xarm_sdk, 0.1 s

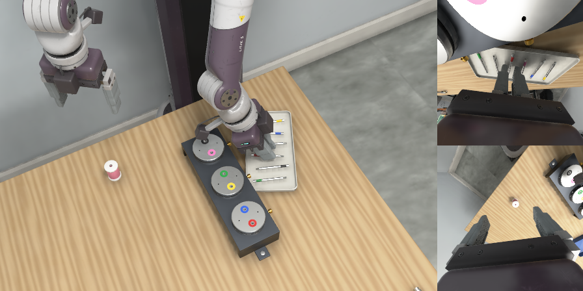R 359 -321 213, 0 0 -100, 44 90 0, 94. L 450 3 27, 14 40 -91, -94 34 0, 14. Camera 1004 -222 983, -53 11 -84, 27 96 -4
right.set_servo_cartesian([359.4, -321.1, 212.6, 179.7, 0.0, 153.7])
right.set_gripper_position(850)
left.set_servo_cartesian([449.8, 2.6, 27.0, 179.8, 24.9, -110.0])
left.set_gripper_position(124)

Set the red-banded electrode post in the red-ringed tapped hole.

left.set_servo_cartesian([450.6, 2.8, 22.1, 179.8, 24.8, -110.0])
